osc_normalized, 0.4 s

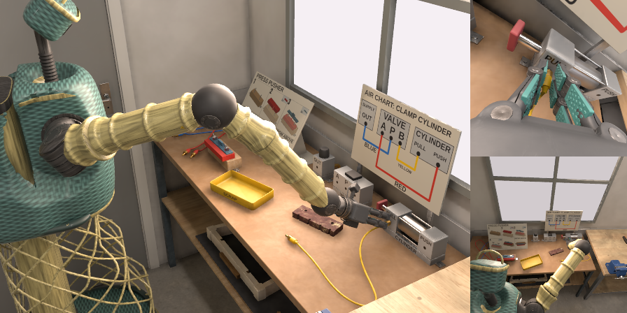R 981 -495 71, 86 3 -50, 20 -94 29, 15. Camera 205 -1719 1109, 21 84 -49, 96 -27 -5

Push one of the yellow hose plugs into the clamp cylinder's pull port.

[0.079, 0.016, 0.016, 0.000, 0.000, 0.001, 1.00]
